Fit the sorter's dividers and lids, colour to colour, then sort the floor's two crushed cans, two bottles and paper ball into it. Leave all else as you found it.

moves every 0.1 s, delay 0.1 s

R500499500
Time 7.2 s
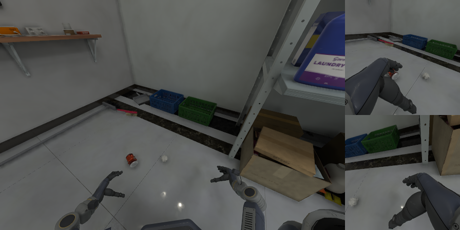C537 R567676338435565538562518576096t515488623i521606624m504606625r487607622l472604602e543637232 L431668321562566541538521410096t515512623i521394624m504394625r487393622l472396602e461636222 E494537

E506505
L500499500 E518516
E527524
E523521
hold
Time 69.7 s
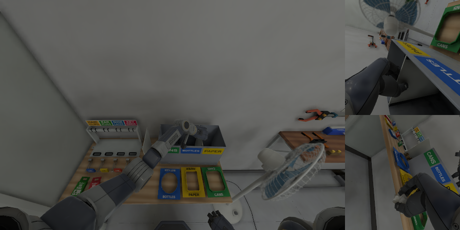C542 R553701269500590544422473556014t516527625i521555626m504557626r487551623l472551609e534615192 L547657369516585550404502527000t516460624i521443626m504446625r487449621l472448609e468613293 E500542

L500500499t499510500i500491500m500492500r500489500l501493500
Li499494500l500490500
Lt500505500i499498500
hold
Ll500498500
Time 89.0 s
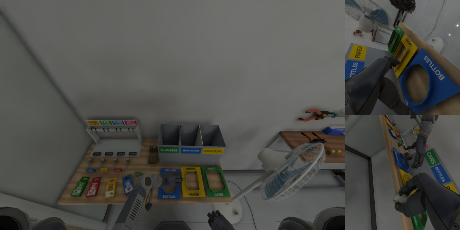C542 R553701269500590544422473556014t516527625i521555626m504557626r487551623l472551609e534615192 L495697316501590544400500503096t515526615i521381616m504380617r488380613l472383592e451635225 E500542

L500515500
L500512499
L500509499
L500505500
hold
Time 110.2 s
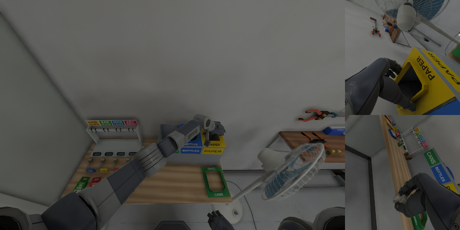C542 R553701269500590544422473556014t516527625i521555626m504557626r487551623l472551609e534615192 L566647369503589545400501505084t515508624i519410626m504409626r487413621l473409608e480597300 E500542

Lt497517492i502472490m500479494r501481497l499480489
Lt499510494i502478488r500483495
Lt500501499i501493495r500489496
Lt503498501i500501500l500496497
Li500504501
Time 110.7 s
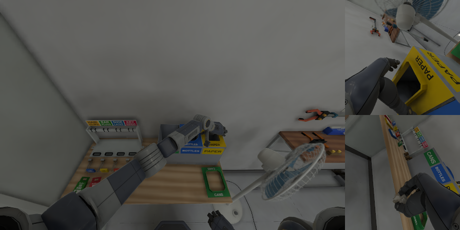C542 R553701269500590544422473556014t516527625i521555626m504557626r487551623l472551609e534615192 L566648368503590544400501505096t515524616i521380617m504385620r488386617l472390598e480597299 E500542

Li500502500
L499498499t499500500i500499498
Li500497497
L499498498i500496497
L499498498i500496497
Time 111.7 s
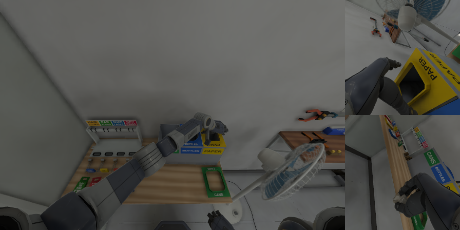C542 R553701269500590544422473556014t516527625i521555626m504557626r487551623l472551609e534615192 L566643368503590544400501505096t515522618i521388622m504384620r487383616l472387596e479597300 E500542

L500487457500499500500i501496497
L500495449i501496497
L501500446500499500500i501496497
L501501446i500497497
L502505447499499501500i500497497
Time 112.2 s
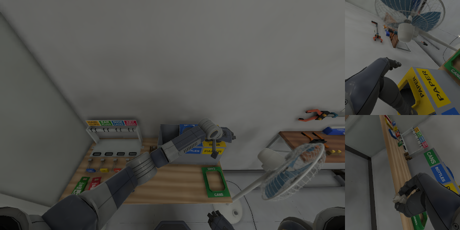C542 R553701269500590544422473556014t516527625i521555626m504557626r487551623l472551609e534615192 L567638346502589545400501503096t515522618i521388622m504384620r487383616l472387596e471609296 E500542

L502510448499499501500i500497497
L501520454i500496497
L501533462500499501500i500496497
L501543474i500496497
L501549486500499500500i500496497e495511487
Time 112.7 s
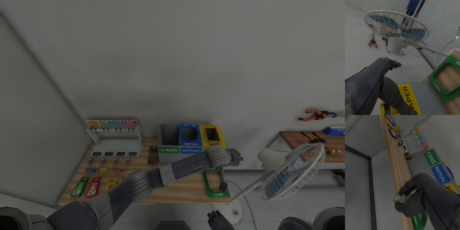C542 R553701269500590544422473556014t516527625i521555626m504557626r487551623l472551609e534615192 L568647320500590544400500500096t515522618i521388622m504384620r487383616l472387596e468619286 E500542

L501552495500499500500i500496497
L500553499500499500500i500496497
L500551499i501496497
L501549499500499500500i501496497
L500543498i501496497
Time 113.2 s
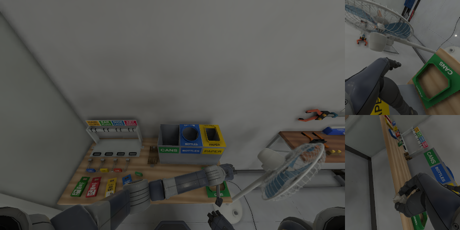C542 R553701269500590544422473556014t516527625i521555626m504557626r487551623l472551609e534615192 L569676316498590544400499499096t515522618i521388622m504384620r487383616l472387596e468624279 E500542

L500535498i500496497
L500523499i500496497
L499508500i500496497
Li500496497
L499499499i500496497
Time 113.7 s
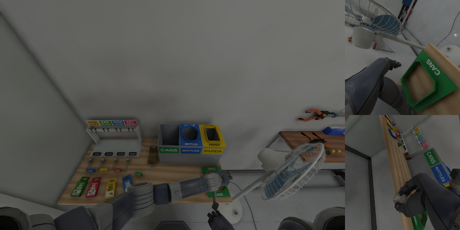C542 R553701269500590544422473556014t516527625i521555626m504557626r487551623l472551609e534615192 L569692316498590544400499498096t515522618i521388622m504384620r487383616l472387596e471624277 E500542

Li500496497
Li500496497
Li500496497
Li500496497
Li501496497
L499500500i501497497
L500506501500499500500i501497497
L502513503500499499500i500497497
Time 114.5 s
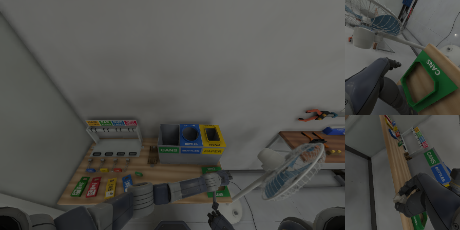C542 R553701269500590544422473556014t516527625i521555626m504557626r487551623l472551609e534615192 L569692316498590544400499498096t515522618i521388622m504384620r487383616l472387596e471624277 E500542

L502517504500499499500i500496497
L501519502500499499500i500496497
L501518501i500496497
L500514500i500496497
L499511499i500496497
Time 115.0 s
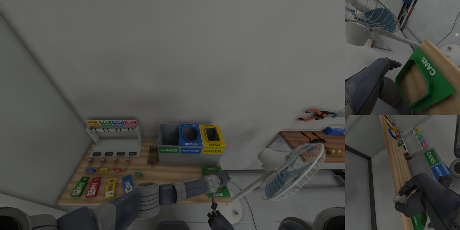C542 R553701269500590544422473556014t516527625i521555626m504557626r487551623l472551609e534615192 L570702318498590544400500496096t516522618i521388622m504384620r487383616l472387596e478621276 E500542

L499509499i500496497
L499505499i500497497
Li501496496
Li501495495
Li501496495
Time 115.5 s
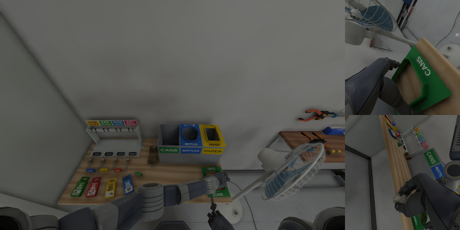C542 R553701269500590544422473556014t516527625i521555626m504557626r487551623l472551609e534615192 L570706318499590544400500496096t515522618i520386621m504384620r487383616l472387596e481620275 E500542

Li500498499
Li500500501
Li500502502
L501499500
hold
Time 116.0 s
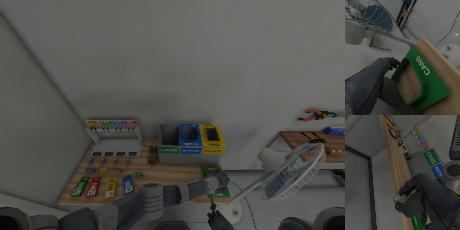C542 R553701269500590544422473556014t516527625i521555626m504557626r487551623l472551609e534615192 L570706318498590544400500496096t516522618i521384618m504384620r487383616l472387596e481620275 E500542

hold
hold
Lt499495502i500505503m500505503r500506503l500505504
hold
Li500505503m500505503r500505503
Lt500498501i500505503m500505503r500504503l500508505
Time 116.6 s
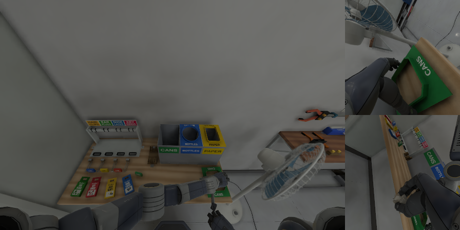C542 R553701269500590544422473556014t516527625i521555626m504557626r487551623l472551609e534615192 L571706318498590544400500496096t515519619i521388621m504388622r487388618l472390599e482620275 E500542

Li500505503m500505502r500504502
Lt500497502i500507503m500505502r500505502
Lt500497502i500502500m500505500r500506501l500501501
Lt500499501m500504500
Lt501501499m500505500r500505500
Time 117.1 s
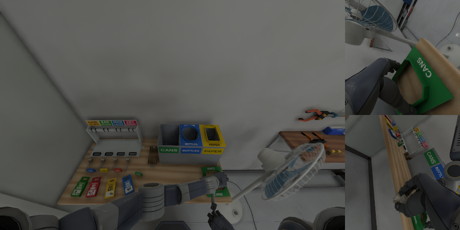C542 R553701269500590544422473556014t516527625i521555626m504557626r487551623l472551609e534615192 L571706318499590544400500496096t514517621i521393623m504396625r488395622l472398603e481620275 E500542

Lt501495502i500501501m500501501l500502501
L499500499t501487504i500505502m500503501
Lt500478505i500509503m500504501
Lt500477505i500511503m500507501
Lt501480504i501511503m500509501
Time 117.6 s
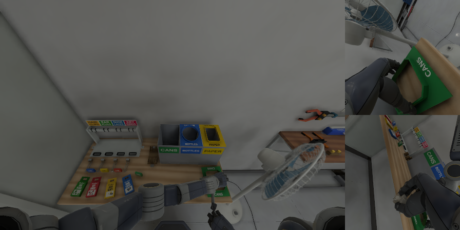C542 R553701269500590544422473556014t516527625i521555626m504557626r487551623l472551609e534615192 L571705318499590544400500496096t514514622i520393623m504395625r488399622l473401605e481620275 E500542

hold
hold
L499490498
L497477496
L492465495
L483460495
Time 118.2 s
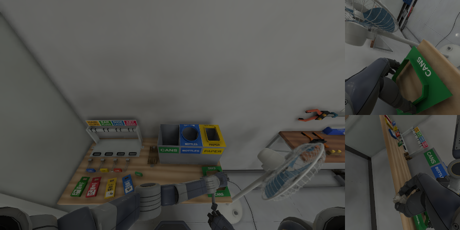C542 R552701269500590544422472556014t516527625i521555626m504557626r487551623l472551609e534615192 L570701317498590543400500496096t515513623i521393623m505395625r488399622l473401605e477622276 E500542

L471461497500501500500
L461465498
L457468498500501500500
L456469499500501500500e464512479
L456469499t500482503i500511503
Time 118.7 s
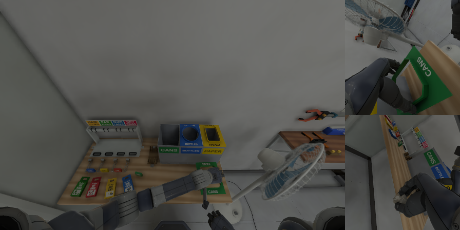C542 R553701269500590544422472556014t516527625i521555626m504557626r487551623l472551609e534615192 L554681316500590543400501497096t515513623i521393623m505395625r488399622l472401605e455631270 E500542

L457469499500501501500
L457469499
L457469499500501501500
L457469499
L457469499500501501500
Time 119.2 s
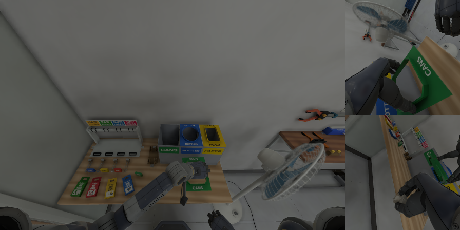C542 R553701269500590544422473556014t516527625i521555626m504557626r487551623l472551609e534615192 L530664316500590544400501499096t515512623i521393623m505395625r488399622l472401605e443636253 E500542

L456469499500502501500t499484503i500512503m500511500
L456470500
L457470501
L458471504500501500500
L464476517
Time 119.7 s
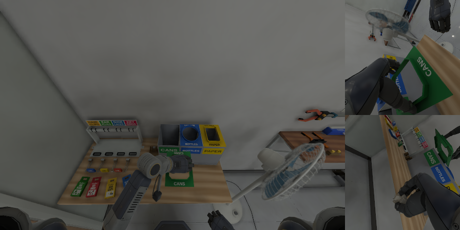C542 R553701269500590544422473556014t516527625i521555626m504557626r487551623l472551609e534615193 L507646316501590544400501502096t515512623i521394623m505395625r488399622l472401605e444637241 E500542

L472483532499501501500
L484492545
L495500551
L501504552
L502505552t498483503m500510501
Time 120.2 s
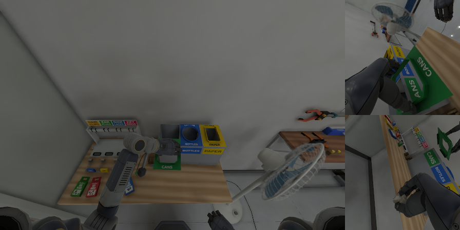C542 R553701269500590544422473556014t516527625i521555626m504557626r487551623l472551609e535615192 L495639334501590543400500503096t515513623i521394623m505395625r488399622l472401605e438634261 E500542

L502504550
L502504548
L501504542
L501503534
L501502527
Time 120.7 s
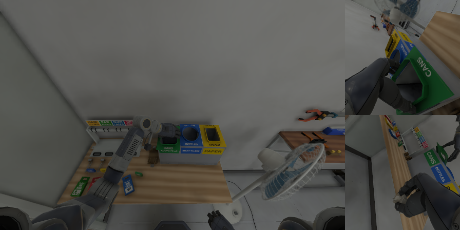C542 R553701269500590544422473556014t516527625i521555626m504557626r487551623l472551609e535615192 L495642363501590543400500503096t514512623i521394623m505395625r488399622l472401605e436623284 E500542

L501501520
L501500510
hold
hold
Lt500484503m499511501
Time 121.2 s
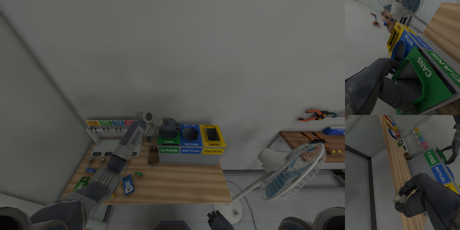C542 R553701269500590544422473556014t516527625i521555626m504557626r487551623l472551609e534615192 L496643371501590543400500503096t514512623i521394623m505395625r488399622l472401605e437620288 E500542

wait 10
Lt500485503i500512503
hold
hold
hold
hold
hold
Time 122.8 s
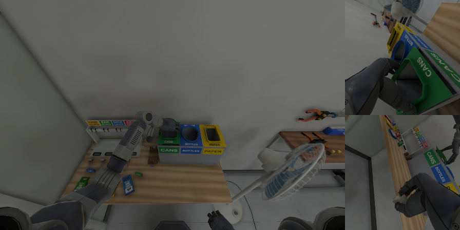C542 R553701269500590544422473556014t516527625i521555626m504557626r487551623l472551609e534615192 L496643371501590543400500503096t514513622i520394623m504395625r488399622l472401605e437620288 E500542

L500503498500499500500
L500506498499499500500
L500506498499499500500
L501506499499499500500
L501507498
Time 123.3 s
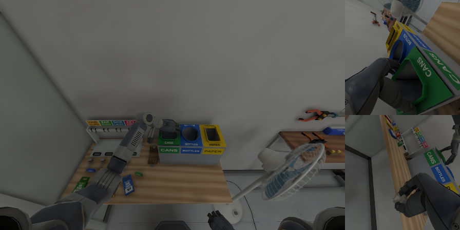C542 R553701269500590544422473556014t516527625i521555626m504557626r487551623l472551609e534615192 L496645370501591542400500501096t514513622i520394623m504395625r488399622l472401605e437621287 E500542

L500506499
L499506499t499485503
L500506499
L500506499
hold
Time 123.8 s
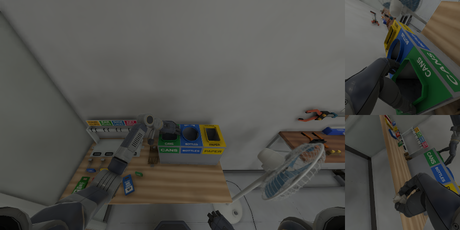C542 R553701269500590544422473556014t516527625i521555626m504557626r487551623l472551609e535615193 L496648371501591542400500501096t513513622i520394623m504395625r488399622l472401605e438622287 E500542

hold
L500500500500500500500
hold
hold
hold
L500499499
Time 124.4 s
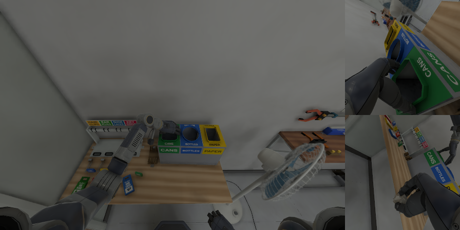C542 R553701269500590544422473556014t516527625i521555626m504557626r487551623l472551609e535615192 L496648371501591542400501501096t513513622i520394623m504395625r488399622l472401605e438622287 E500542

hold
hold
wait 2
R501491507500501501500 L500502499500500500500t501492502i500506502m500506501l500499500
R502481516500502502500 L500504499t500499500i500501500m500501500
R503472524500504503500 L500504499500500501500t500501500i500499499m500499500r500498500
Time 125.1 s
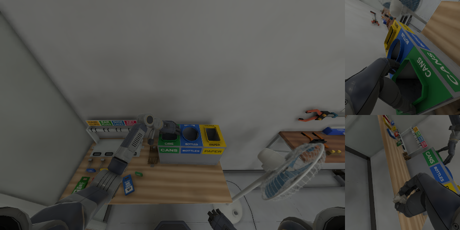C542 R553697273499590544423471557014t516527625i521555626m504557626r487551623l472551609e535615192 L496648371501591542400501501096t513513622i520394623m504395625r488399622l472401605e438622287 E500542

R503465529500505504500 L500503499t500503499i500498498m500497499r500497500l500498499
R504461533501505504500 L500502499t501503499i501496498m500496499r500496500l500497498
R504460534501505504500 L500501499t501505498i501492496m500493497r500490497l500493496
R504460534501506505500 Lt501510494i502486492m500492495r500488495l500489492
R504459534501506505500 L500497498500500500500t501506496i501488492r500488494l500489493
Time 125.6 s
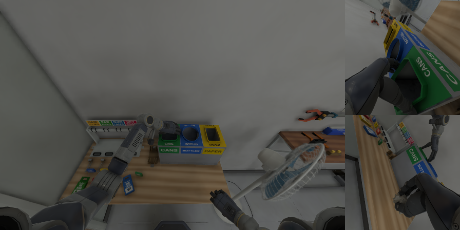C542 R555676291497589545432465564014t516527625i521555626m504557626r487551623l472551609e536617194 L496649370500591542400500501096t514521619i520385618m504387622r487389619l472393600e438622286 E500542

R504459534501505505500 L500487498500498499500i501492495r500494497l500495496
R504459533500505505500 L499477498500495498500t501499500i500501501l499496497
R504459533500506504500 L493470492501491496500t501498500i500506504
R504460534501506504500 L484467485501489494500i500507504
R503460534501506505500 L474475475501488494500i500504503
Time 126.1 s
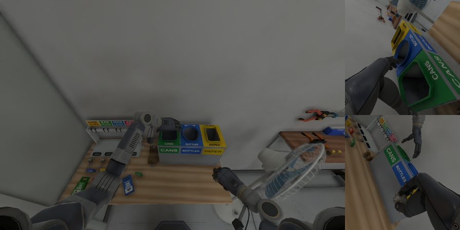C542 R557656308494589545441460570014t516527625i521555626m504557626r487551623l472551609e540624201 L494638368501590543400505491096t515523617i521382616m504384619r487383616l472386595e437622285 E500542

R503461535501506505500 L467485467501488495500
R504464538501506505500 L464490464500489495500
R504468541501506505500 L464490465500489495500
R505475545501505504500 L465491465501488495500
R505481548500503503500 L465491465501489495500
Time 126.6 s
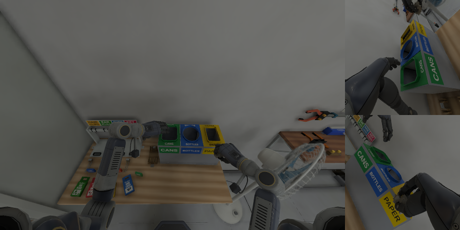C542 R560637330491588547452454575014t516527625i521555626m504557626r487551623l472551609e547634223 L476630351501589545406516470096t515522618i521384618m504384619r487383616l472386595e435632266 E500542

R505488550500503503500 L464491464500489495500
R504495551501503502500 L464491464500489495500
R504500551501502502500 L464491464500489495500
R504504548501502502500 L464490464500489495500
R504511538501502501500 L466491466500489495500
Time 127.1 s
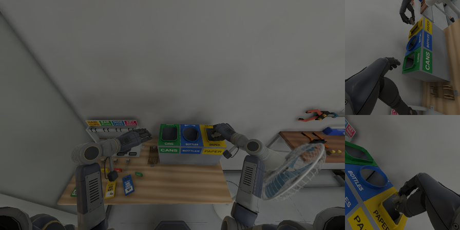C542 R562633359489587547458452577014t516527625i521555626m504557626r487551623l472551609e553636252 L456624331500589546417526451096t515522618i521384618m504384619r487383616l472386595e443637245 E500542

R503517527501502500500 L468492468500490495500
R501520514 L473493472500492496500
R500520504 L478494478500494497500
R501513499 L487497487500496498500
R501504498
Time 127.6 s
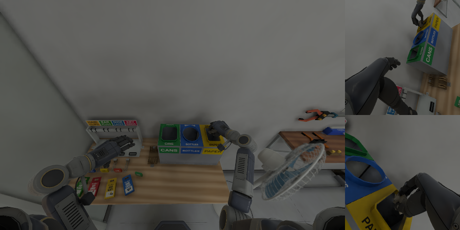C542 R563642370489587548460452578014t516527625i521555626m504557626r487551623l472551609e554635259 L441620317500588547429533438096t515522618i521384618m504384619r487383616l472386595e452636237 E500542

hold
hold
hold
hold
R499499498
hold
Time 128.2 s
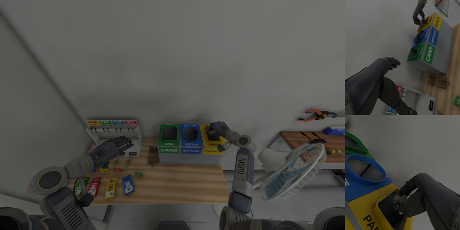C542 R563643370489587548460452578014t516527625i521555626m504557626r487551623l472551609e554635258 L441620317500588547429533438096t515522618i521384618m504384619r487383616l472386595e452636237 E500542

hold
R500499499
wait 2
Ri500499500r500500499l500501500
Rt499497500i500509501m499509501r500509501l498511502
Rt499485500i500523501m500518501r499528501l498527502
Rt499480500i500526500m500528500r500529500l499531501
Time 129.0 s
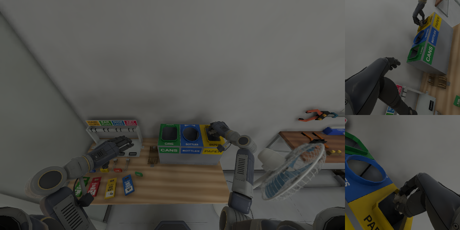C542 R563642370489587548460452578016t516527625i521557626m504559626r487553622l471554610e554635259 L441620317500588547429533438096t515522618i521384618m504384619r487383616l472386595e452636237 E500542

Rt500483499i500521499m500522499r501527498l503522499
Ri500513498l502514497
Ri500506499m500505499l502507498
hold
hold
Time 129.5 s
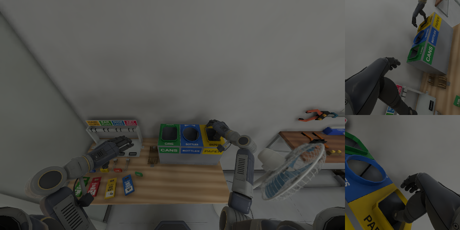C542 R563642370489587548460452578065t515507624i521586625m504587625r487587622l472586610e554635259 L441620317500588547429533438096t515522618i521384618m504384619r487383616l472386595e452636237 E500542

hold
hold
hold
R500489499500499499500
R500477498500497498500
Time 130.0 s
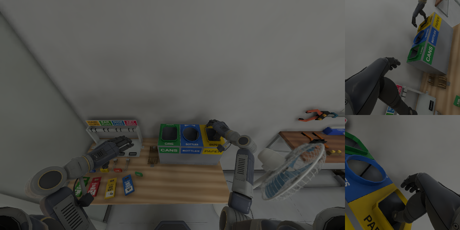C542 R563642370489587548460452578066t515506624i521587625m504587625r487588622l472589609e554635259 L441620317500588547429533438096t515522618i521384618m504384619r487383616l472386595e452636237 E500542

R499467493500495496500
R499463485500494494500
R498471470500494494500
R498484456500494494500
R497490449500494494500
